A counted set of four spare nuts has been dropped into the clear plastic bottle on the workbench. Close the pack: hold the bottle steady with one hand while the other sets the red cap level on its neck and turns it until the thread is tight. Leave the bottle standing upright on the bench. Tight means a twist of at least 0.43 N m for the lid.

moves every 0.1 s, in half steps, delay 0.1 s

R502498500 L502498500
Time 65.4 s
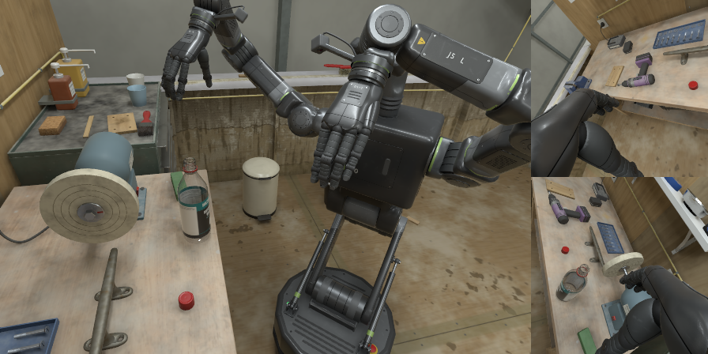C535 R457572451500600500448500415096t515488623i521606624m504606625r487607622l472604602e480569534 L531574372500600500552500586096t515512623i521394624m504394625r487393622l472396602e616551370

hold
Ri501500500r500489501l500498501
Ri502500500m501500500r500458494l502476507
Rm502500500r502436467l506446496
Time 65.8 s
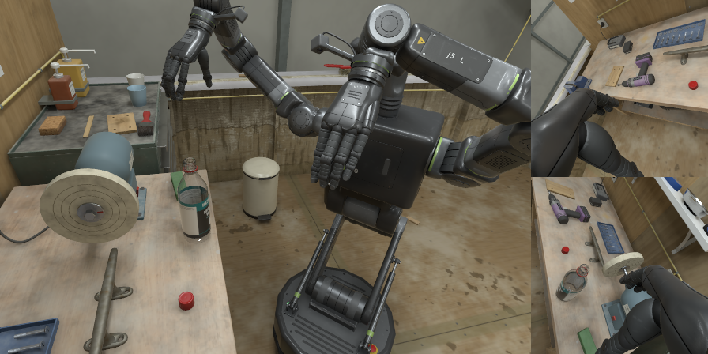C535 R456572451500600500448500415096t515488623i522605624m504606625r487600622l472603603e480569534 L531574372500600500552500586096t515512623i521394624m504394625r487393622l472396602e616551370

Rm502500500r503448447l507438468
Ri501500500r502475456l504461454
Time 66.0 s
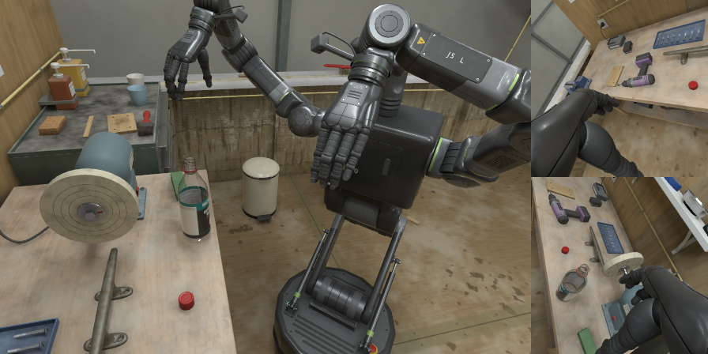C535 R456572451500600500448500415096t515488623i523605624m505606625r488551604l476564606e480569534 L531574372500600500552500586096t515512623i521394624m504394625r487393622l472396602e616551370

Rl502488462
Rl500500484
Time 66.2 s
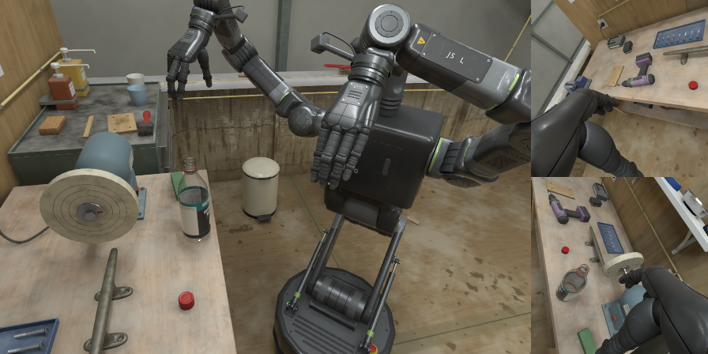C535 R456572451500600500448500415096t515488623i523605624m506606625r490539572l478538570e480569534 L531574372500600500552500586096t515512623i521394624m504394625r487393622l472396602e616551370

Rr500501495l501500495
R504492499r500500498 L504494499e495504495
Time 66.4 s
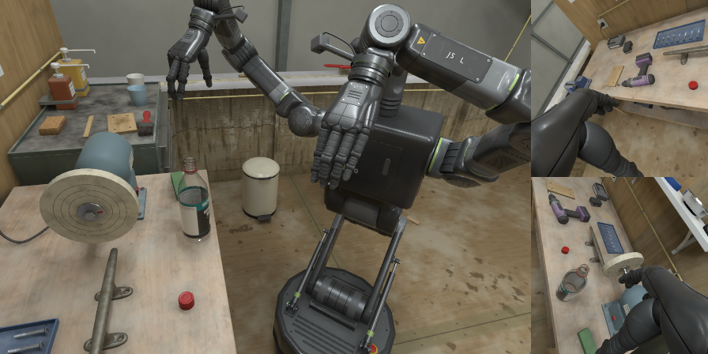C535 R456572451500600500448500415096t515488623i524605624m506606625r490539571l478538562e480569534 L531574372500600500552500586096t515512623i521394624m504394625r487393622l472396602e616551370

R504480501r500500498e500486502 L504482501e487504488
R504464501r500500498l500501499e501468506 L504464501e481498488
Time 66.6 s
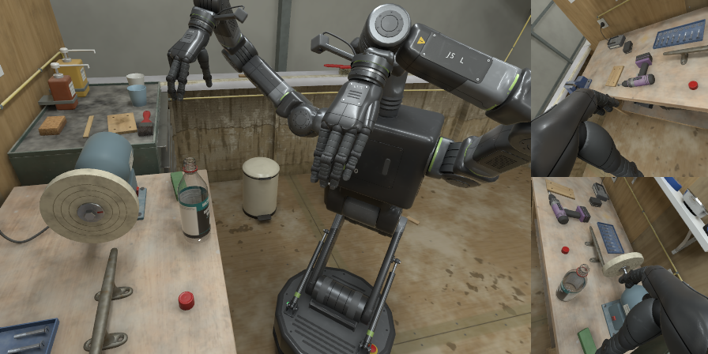C535 R457572451500600500448500414096t515488623i524605624m506606625r490539568l479538561e480568534 L531574372500600500552500586096t515512623i521394624m504394625r487393622l472396602e615552369

R504450501r500500498e503452505 L504450501e477488491
R504440501r500501499e507442505 L502440502498500500500e476480495
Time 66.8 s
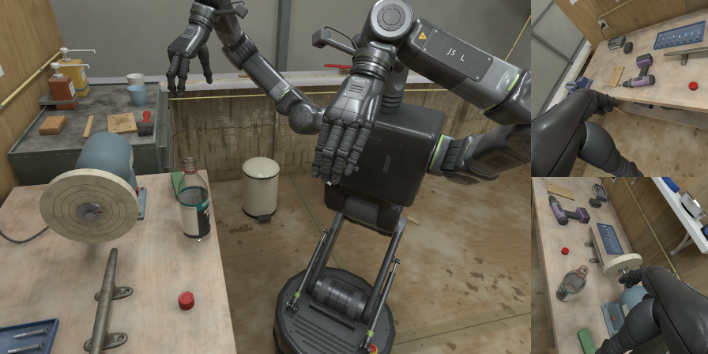C535 R457568451500600500448500414096t515488623i524605624m506606625r490539567l479539560e481564534 L532569372500600500552500586096t515512623i521394624m504394625r487393622l472396602e613551368

R502440500r500501499e507442503 L502442500e479476498
R502448498e505448503 L502450498500500500500e484474499
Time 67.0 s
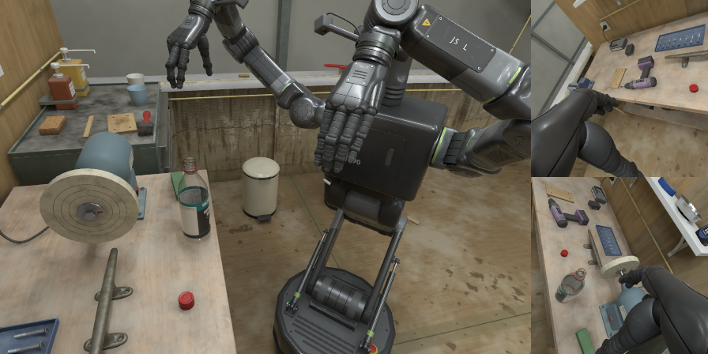C535 R457562452500600500448500414096t515488623i524605624m506606625r490540567l479539560e482557534 L532563373500600499552501586096t515512623i521394624m504394625r487393622l472396602e611548368

R501454496e503452503 L501456496e488474501
R501456496e503454505 L502458498e488474501
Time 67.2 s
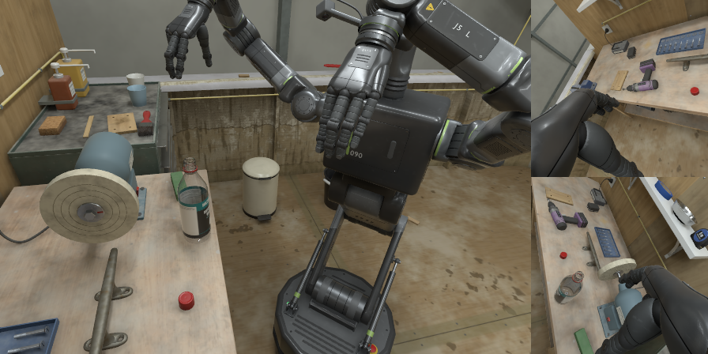C535 R457557452500600500448500414096t515488623i524605624m506606625r490540566l479539560e482552534 L532559373500600499552501586096t515512623i521394624m504394625r487393622l472396602e610546368

R502458498e501456506 L502460498e488474501
R502458498e501456504 L502458498e487474499
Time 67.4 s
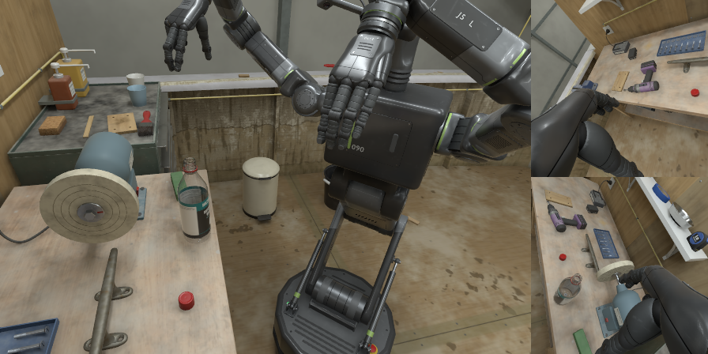C535 R457553451500600500448500414096t515488623i524605624m506606625r490540566l479539560e482547535 L532555373500600500552500586096t515512623i521394624m504394625r487393622l472396602e609543367

R502456498e498454502 L502456498e485474499
R501454496e498454502 L502456498e483478498
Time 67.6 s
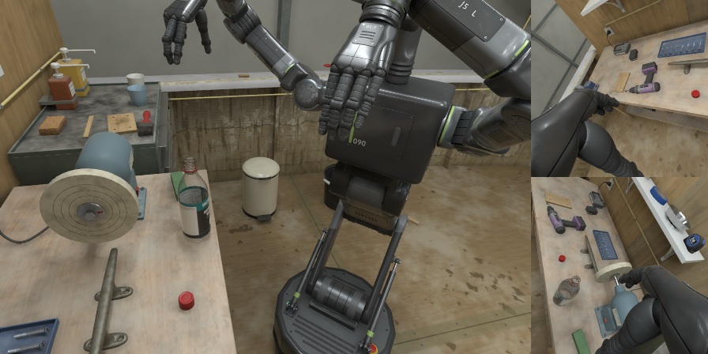C535 R457549451500600500448500414096t515488623i524605624m506606625r490540566l479539560e482543535 L531550373500600500552500586096t515512623i521394624m504394625r487393622l472396602e608541367

R501462496e497460503 L501464496e481484496
R501474496e495472503 L501476496e480494494
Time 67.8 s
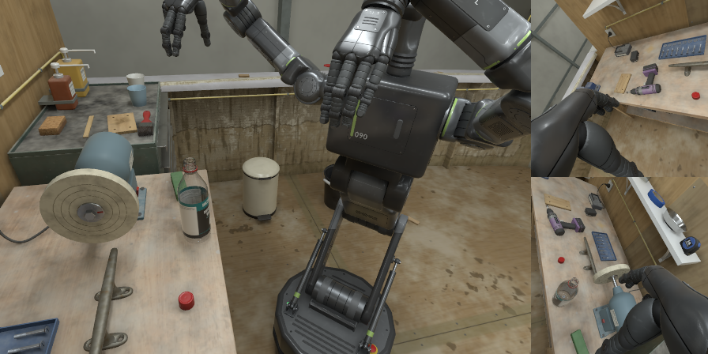C535 R457544451500600500448500414096t515488623i524605624m506606625r490540566l479539560e482538535 L531546372500600500552501586096t515512623i521394624m504394625r487393622l472396602e606539367

Le485502495
L502500498
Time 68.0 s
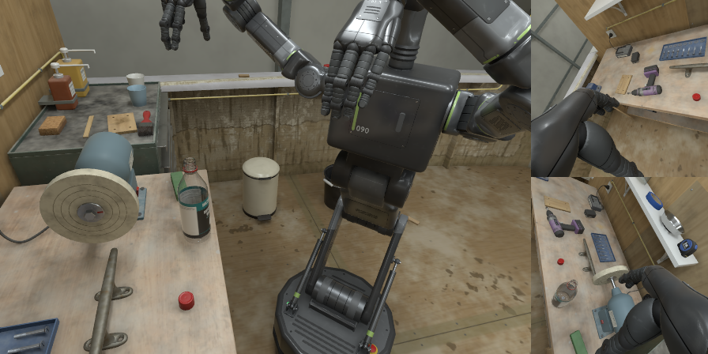C535 R457542451500600500448500414096t515488623i524605624m506606625r490540566l479539560e482537535 L531544372500600500552500586096t515512623i521394624m504394625r487393622l472396602e605539366

hold
hold
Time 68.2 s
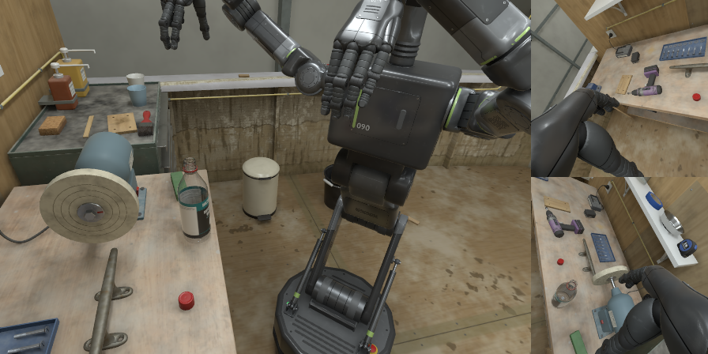C535 R456543451500600500448500415096t515488623i524605624m506606625r490540566l479539560e482537535 L531545372500600500552500586096t515512623i521394624m504394625r487393622l472396602e605540366

hold
hold
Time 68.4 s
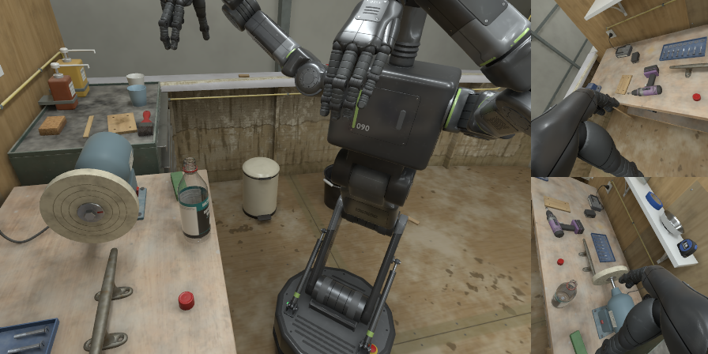C535 R456543451500600500448500414096t515488623i524605624m506606625r490540566l479539560e482537535 L531545372500600500552500586096t515512623i521394624m504394625r487393622l472396602e605540366

R500498500500502500500
R493502506498506498500
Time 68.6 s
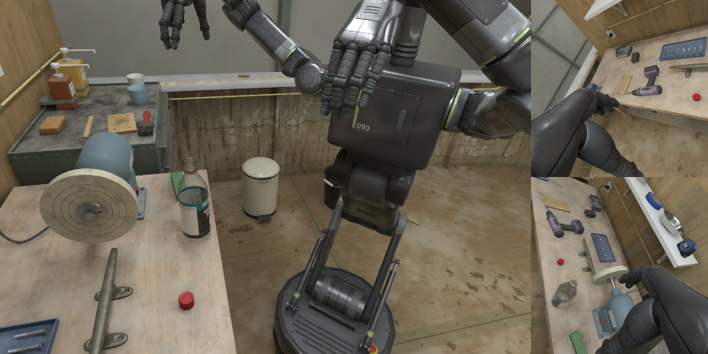C535 R457543451500600500448500414096t515488623i524605624m506606625r490540566l479539560e482537535 L531545372500600500552500586096t515512623i521394624m504394625r487393622l472396602e605540366

R485510514496510493500
R474520520494516489500
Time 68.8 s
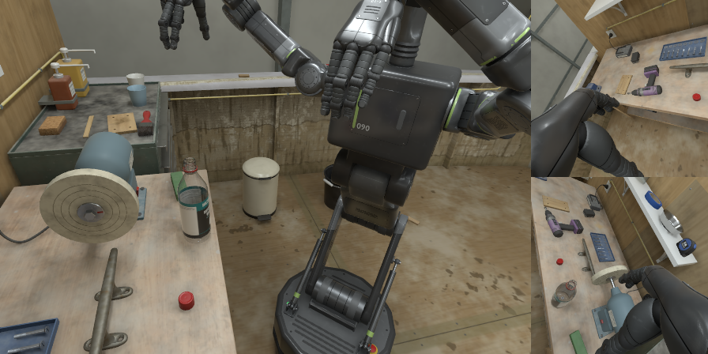C535 R456543451501600499446500416096t515488623i524605624m506606625r490540566l479539560e481539536 L531545372500600500552500586096t515512623i521394624m504394625r487393622l472396602e605540366

R465530526492524483500e489542517
R457538528490530482500e487550517
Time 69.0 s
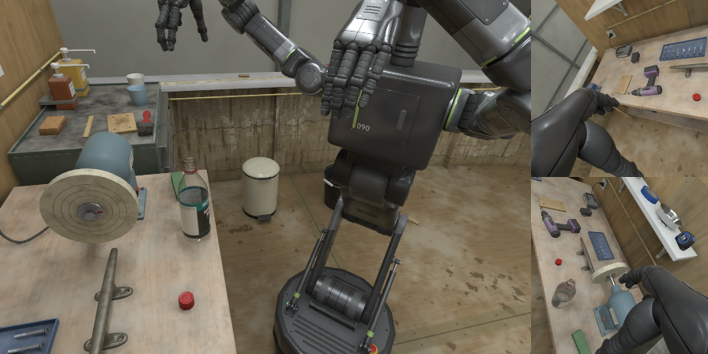C535 R453546454505600497441500419096t515488623i524605624m506606625r490540566l479539560e480543538 L531545372500600500552500586096t515512623i521394624m504394625r487393622l472396602e605540366

R453548527489534478500e483560514
R453558518488534474500e477570509
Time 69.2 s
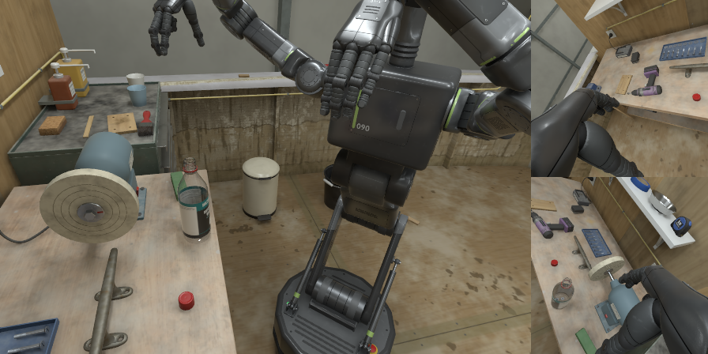C535 R448550456512599492433502426096t515488623i524605624m506606625r490540566l479539560e478548539 L531545372500600500552500586096t515512623i521394624m504394625r487393622l472396602e605540366

R455570508489536470500e471578500
R458576495491534469500e469580490
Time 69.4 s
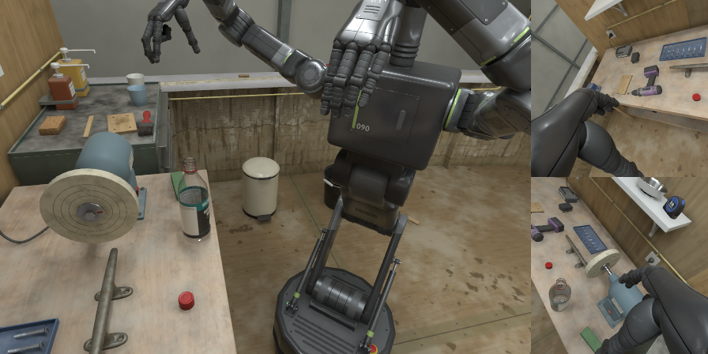C535 R444556458520597486425506434096t515488623i524605624m506606625r490540566l479539560e475556539 L531545372500600500552500586096t515512623i521394624m504394625r487393622l472396602e605540366

R464578477494532471500e464580475
R473578459496530470500e461576463 L502498498502500500500
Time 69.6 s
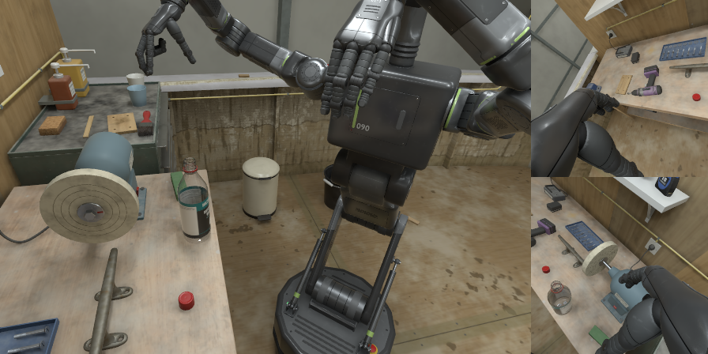C535 R440564457528594480419512443096t515488623i524605624m506606625r490540566l479539560e472564537 L531545372500600500552501586096t515512623i521394624m504394625r487393622l472396602e605540366

R483572440498528474500e460566449
R493566428501526477500e462558439 L504498499
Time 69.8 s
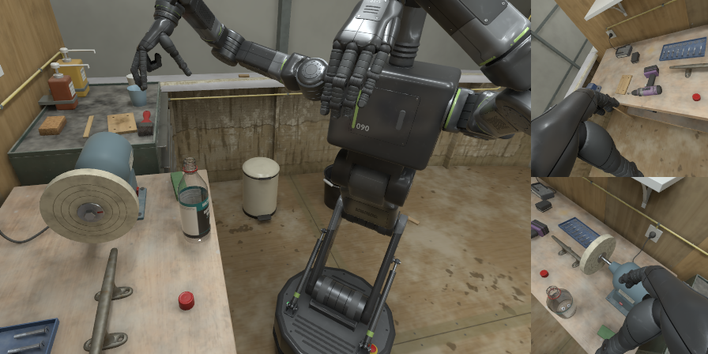C535 R437571453535590475415520451096t515488623i524605624m506606625r490540566l479539560e468570533 L531544372500600500552500586096t515512623i521394624m504394625r487393622l472396602e605540366

R502556416502522481500e464546430 Le498498502
R509542410503520487500e465532426
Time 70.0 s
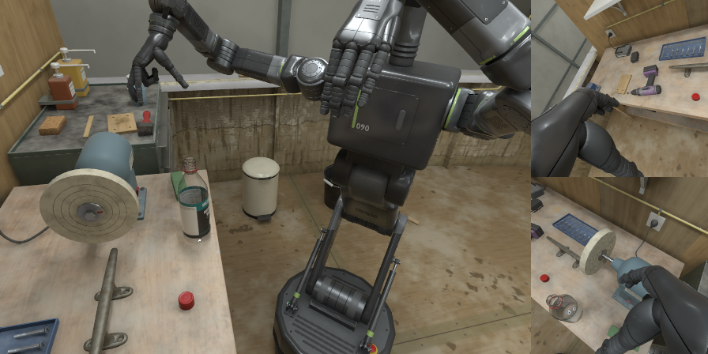C535 R437578445540587472413527458096t515488623i524605624m506606625r490540566l479539560e465575526 L531544372500600500552500586096t515512623i521394624m504394625r487393622l472396602e605539366

R517526406505518493500e469518421
R522516405507516496500e472508418
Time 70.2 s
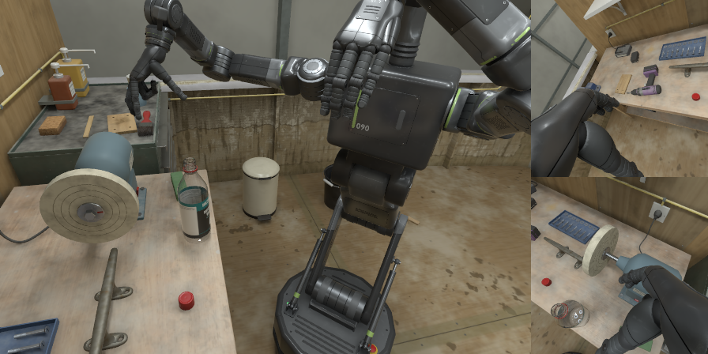C535 R437582437542586471412531464096t515488623i524605624m506606625r490540566l479539560e461578518 L531545372500600500552500586096t515512623i521394624m504394625r487393622l472396602e605539366

R521506420506514501500e479492431
R521500428505512503500e484488438
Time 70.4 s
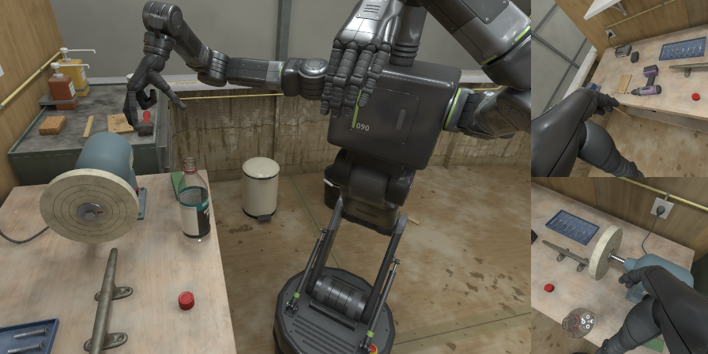C535 R439583428541586471411532469096t515488623i524605624m506606625r490540566l479539560e459577511 L531544372500600500552500586096t515512623i521394624m504394625r487393622l472396602e605539366

R520494442503510505500e489488449
R519490455503508505500e492488455
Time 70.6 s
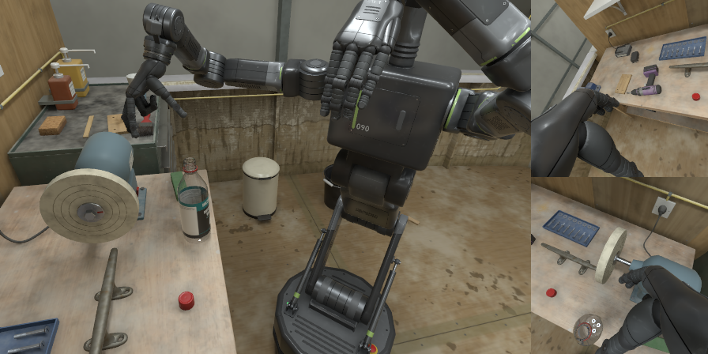C535 R441583421539587471409532474096t515488623i524605624m506606625r490540566l479539560e458576505 L531545372500600500552499586096t515512623i521394624m504394625r487393622l472396602e605539366

R515492466503506505500e495490466
R511492477501504504500e497492478
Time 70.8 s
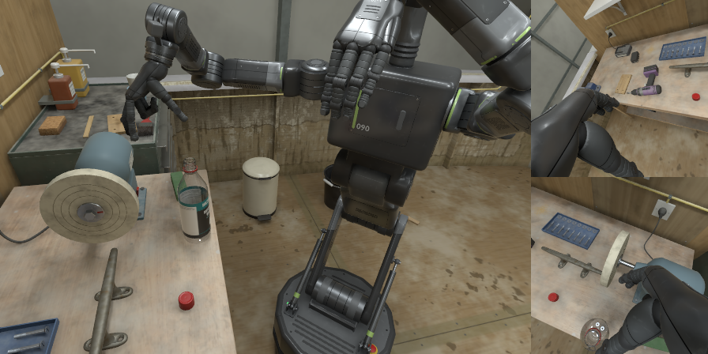C535 R442583417537588471408531476096t515488623i524605624m506606625r490540566l479539560e458575502 L531545372500600500552500586096t515512623i521394624m504394625r487393622l472396602e605539366

R508496490e499494494
hold
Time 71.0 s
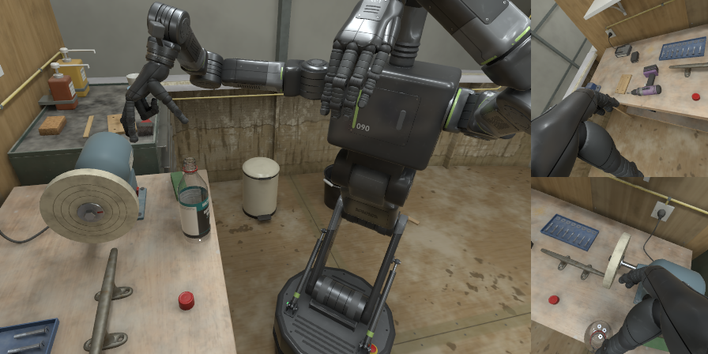C535 R443582414535589471407529478096t515488623i524605624m506606625r490540566l479539560e457574500 L531545372500600500552500586096t515512623i521394624m504394625r487393622l472396602e605539366

hold
R502496502500500502500
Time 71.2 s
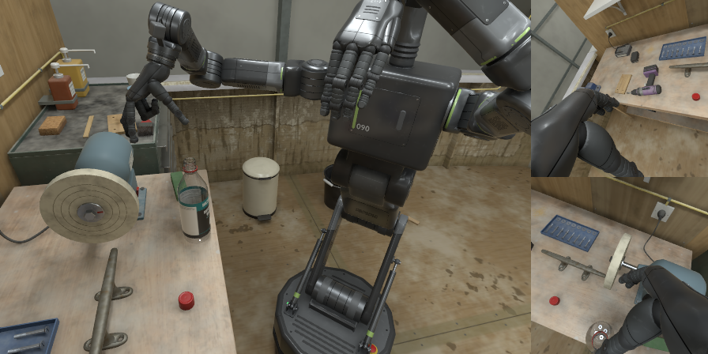C535 R443582414535589471407529478096t515488623i524605624m506606625r490540566l479539560e457574501 L531545372500600500552500586096t515512623i521394624m504394625r487393622l472396602e605539366

hold
R505500497t500503501i500494501m500497500 L502502500500500502500
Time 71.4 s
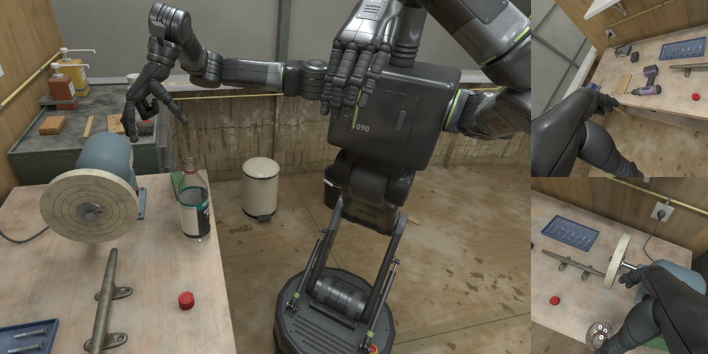C535 R443582414535589471407529478096t515488623i524605624m506606625r490540566l479539560e457574501 L531544372500600500552500586096t515512623i521394624m504394625r487393622l472396602e605539366

R509510484502500502500t500509501i500488501m500491500 L499518496506500509500e515514486
R513524466505502503500t500512501i500486501m500488500 L497538495512502518500e533522474
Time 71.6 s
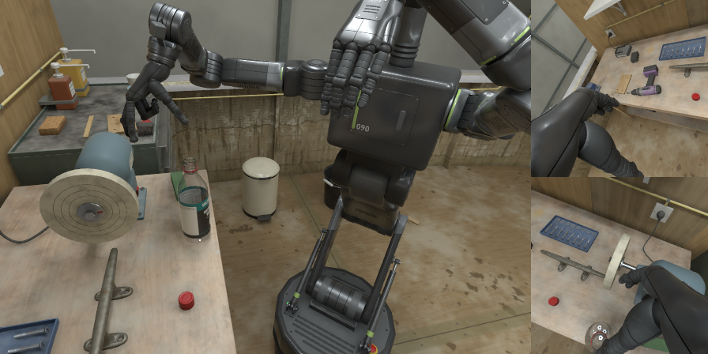C535 R443583414534589471407529478096t515489623i524602625m506605625r490540566l479539560e457574500 L531545372499600501552500586096t515512623i521394624m504394625r487393622l472396602e605540365

R518538449506502507500t500512500i500488500m500488500 L496558489518504525500e552534464
R521544438506502509500t500511500i500489500m500488500 L493568487522504528500e553550462
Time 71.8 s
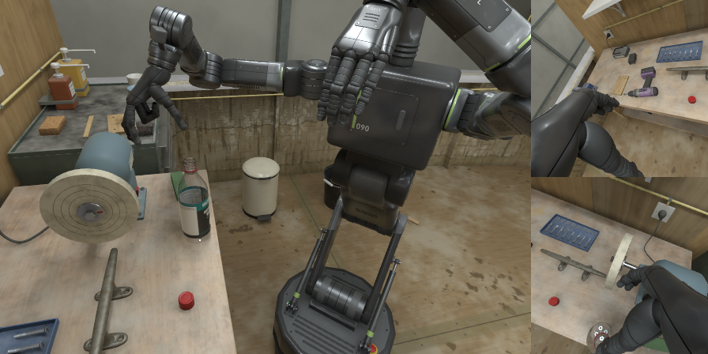C535 R444586410533590472406528479081t515498624i524592626m506596625r490540566l479539560e457575496 L530549372493600505552499585096t515512623i521394624m504394625r487393622l472396602e610543362

R523548436508502510500t500512500i500496500m500488500 L491574488525504531500
R523548436508504509500t500507500i500496500m500495500 L490574490525504531500
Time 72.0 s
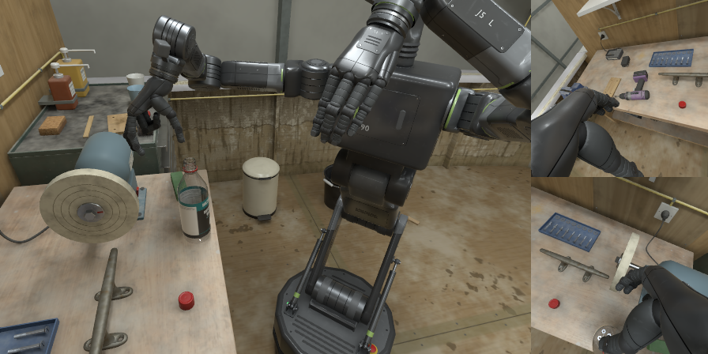C535 R446591404530592474405526480068t515504624i524586626m506589625r490540566l479539560e457577490 L528557370483598513554498584096t515512623i521394624m504394625r487393622l472396602e615550358

R521548438508504509500t500505500i500497500m500495500 L488574492523504532500
R521546438508504509500t500504500m500498500 L488574492523504532500e537604474
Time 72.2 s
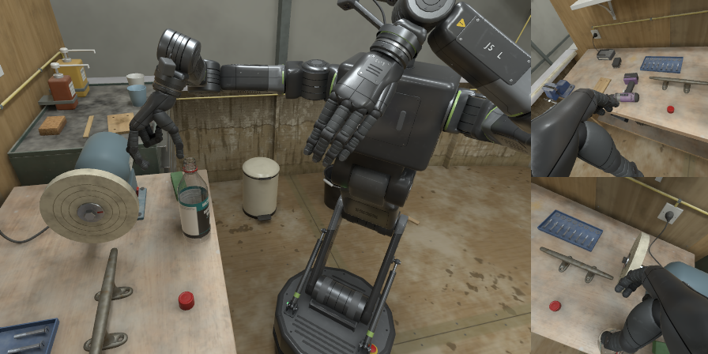C535 R448596398527593477405524482060t515510624i524585626m506585625r490540566l479539560e457578484 L527564369473594521555497583096t515512623i521394624m504394625r487393622l472396602e619559355

R521548438508502510500t500512499i500493499m500493499r500500498l500500498 L488576492523504532500e539614479
R521548438508502509500t500503500i500499500m500498500r501500500l501500500 L489576488523504532500e543606489
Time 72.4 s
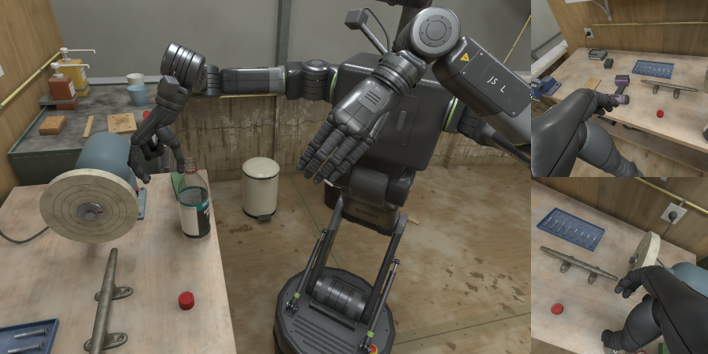C535 R449601392524595479404521484056t515512624i524582626m506583625r490540566l479539560e458580478 L524571369464589529557496582096t515512623i521394624m504394625r487393622l472396602e623570353

R523546436506502509500t500498500r500500501 L489574488523504532500e544602497
R523544436506504509500m500502500r500500501l500500501 L490574490523504532500
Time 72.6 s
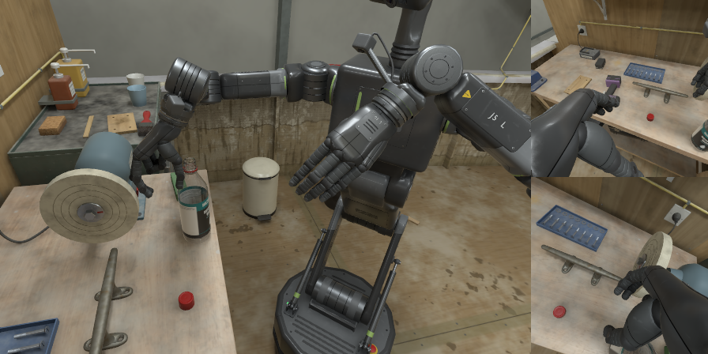C535 R451606386522596482403519485048t515517624i524580625m506580625r490540565l479539559e459580472 L523579368455582536558496581096t515512623i521394624m504394625r487393622l472396602e627579352

R523552438508504510500 L490580490523504532500
R521548436508504510500 L488578490523504532500
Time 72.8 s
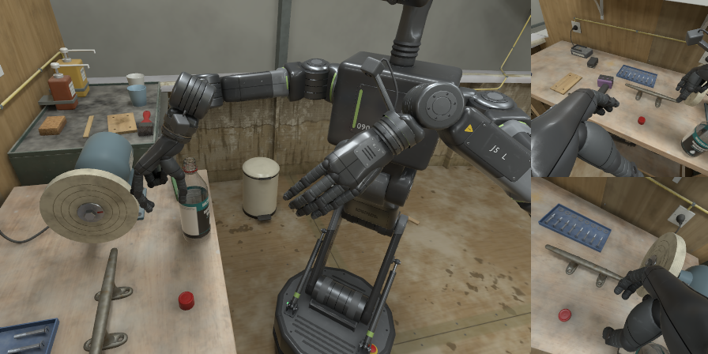C535 R453611379519597484402517486054t515513624i524581626m506581625r490540566l479539559e462582465 L521586367448573543560496580096t515512623i521394624m504394625r487393622l472396602e631590353

R521548436506502509500 L488576490523504532500
R521548436506502509500 L486578491525504531500
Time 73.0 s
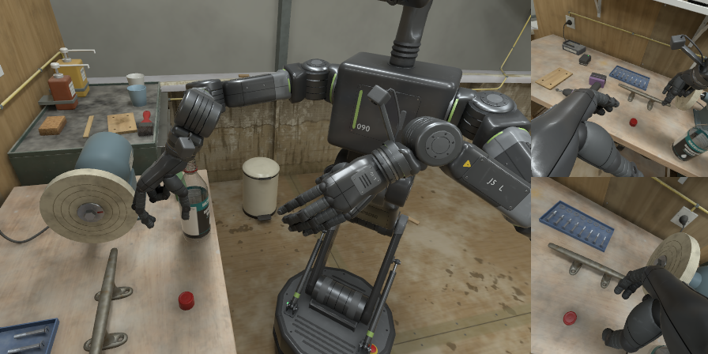C535 R455616373515598487402514488055t515512624i524581626m506582625r490540566l478539560e464583458 L519593367441564549562496579096t515512623i521394624m504394625r487393622l472396602e635599355

R519548438506502509500 L486578491525504531500
R521548438508504510500 L486578491523504532500
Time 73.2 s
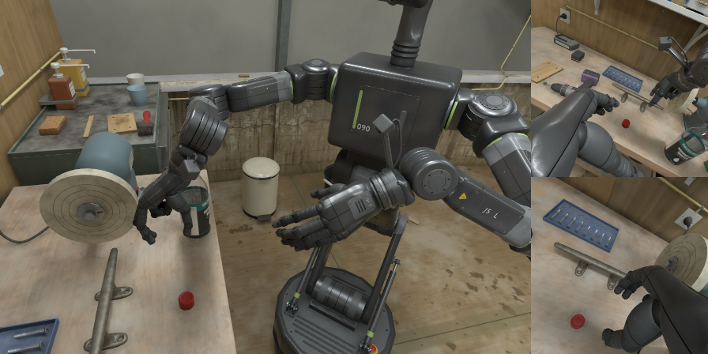C535 R456621367513599489401511489055t515512624i524581626m506582625r490540566l478539560e468585451 L518600366436553555563496577096t515512623i521394624m504394625r487393622l472396602e638608358

R521550438508504510500 L484578493523504532500
R521552446508502510500 L483578496523504532500
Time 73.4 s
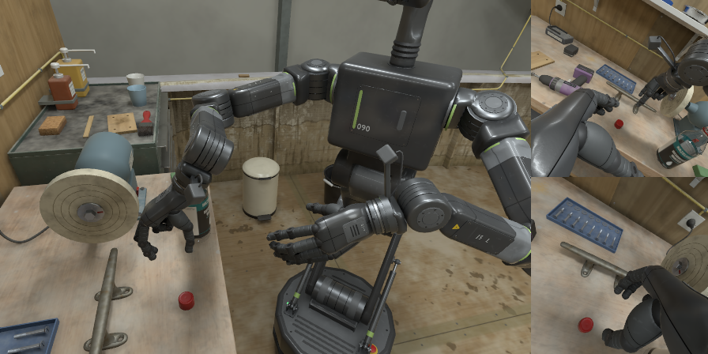C535 R458626361509599492401509490055t515512624i524581626m506582625r490540566l478539560e473586444 L516608365432541560565497576096t515512623i521394624m504394625r487393622l472396602e640615362

R516560472508502510500 L482576500523504532500
R515566501508504509500e519524484 L481574506523504532500
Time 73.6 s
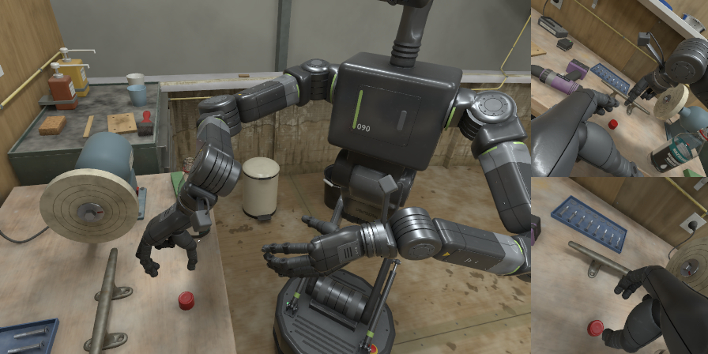C535 R460631355506600495401506491055t515512624i524581626m506582625r490540566l478539560e477588439 L514615364429529564566498575096t515512623i521394624m504394625r487393622l472396602e640622366

R510562527506504509500e499524506 L479564515522502528500
R507550540504502507500 L480556519520502524500
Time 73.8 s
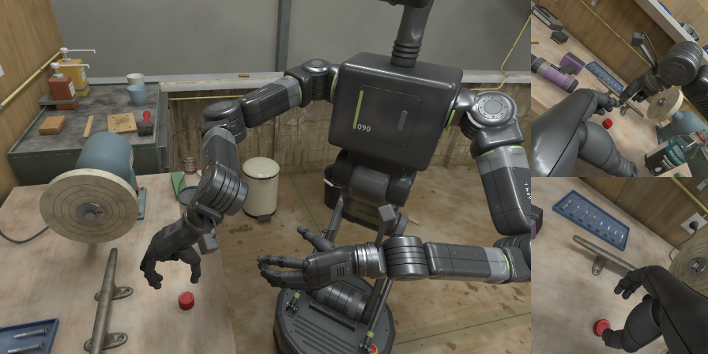C535 R461638356503600498400503493055t515512624i524581626m506582625r490540566l478539560e477590439 L512622365428516567568499574096t515512623i521394624m504394625r487393622l472396602e638630372

R502538538503502505500 L482542520514502519500
R502524528 L489530515510502516500
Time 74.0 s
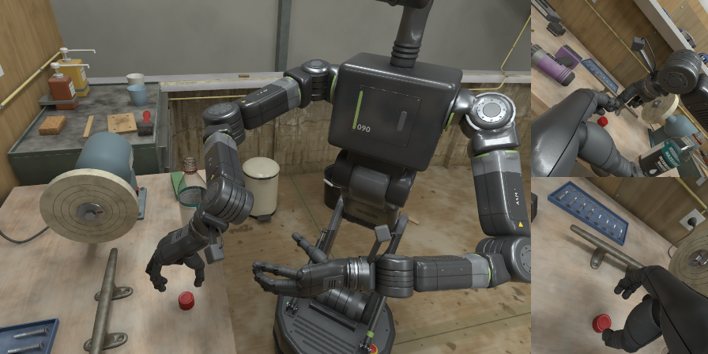C535 R461643360500600499400500493055t515512624i524581626m506582625r490540566l478539560e475593442 L510627367427506568568499573096t515512623i521394624m504394625r487393622l472396602e634637379

R503512514502500502500 L495512507
L500506502
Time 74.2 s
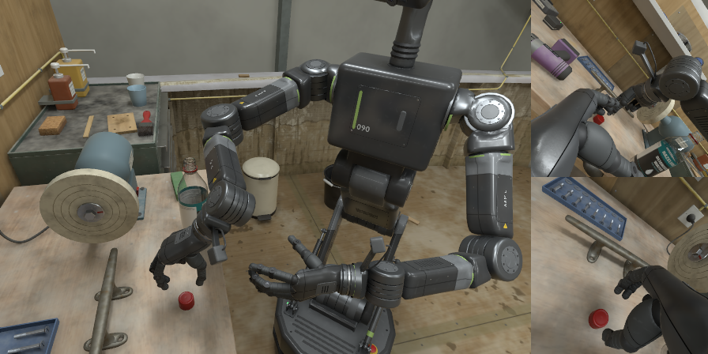C535 R461645362500600499400500494055t515512624i524581626m506582625r490540566l478539560e475594443 L509629368427500569569500573096t515512623i521394624m504394625r487393622l472396602e632640383

R502498502
hold
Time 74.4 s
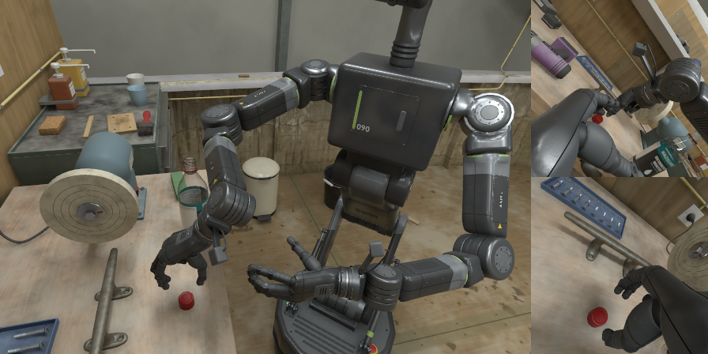C535 R461646362499600500400499493055t515512624i524581626m506582625r490540566l478539560e475594443 L509630368427500569569500573096t515512623i521394624m504394625r487393622l472396602e632640383

hold
hold
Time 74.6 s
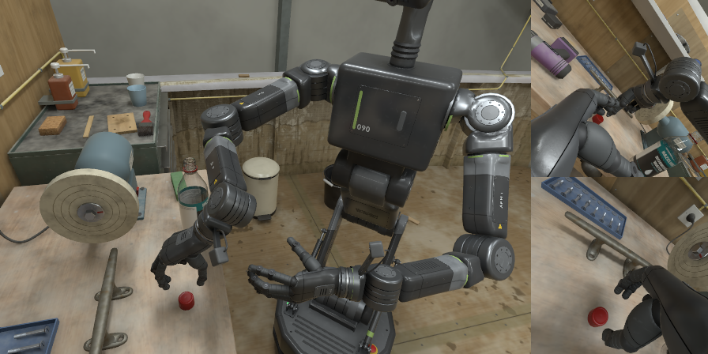C535 R461646363499600500400499493055t515512624i524581626m506582625r490540566l478539560e475594443 L509630368427500569569500573096t515512623i521394624m504394625r487393622l472396602e632640383

L502496502
R503494503 L503494503
hold
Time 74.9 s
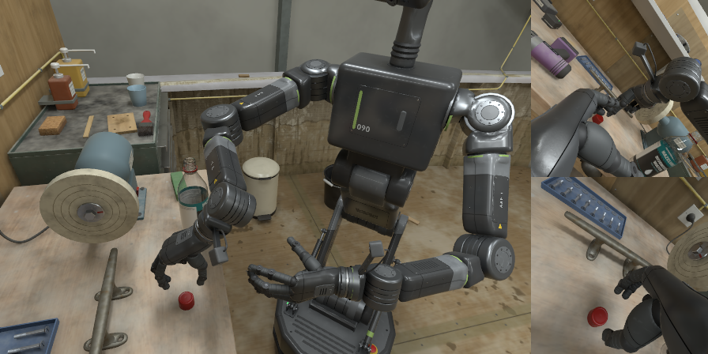C535 R461646363499600500400499493055t515512624i524581626m506582625r490540566l478539560e475594443 L509630368427500569569500573096t515512623i521394624m504394625r487393622l472396602e632640383

hold
hold
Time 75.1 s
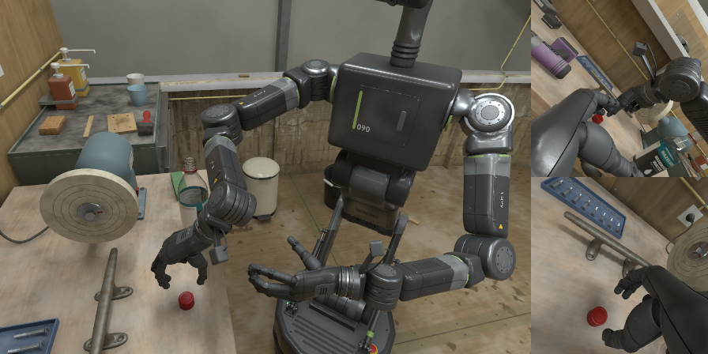C535 R461645363499600500400499494055t515512624i524581626m506582625r490540566l478539560e475593443 L509630368427500569569500573096t515512623i521394624m504394625r487393622l472396602e632640383

R502510500t500503500i500497500m500497500
R502524498t500505500i500498500m500499500
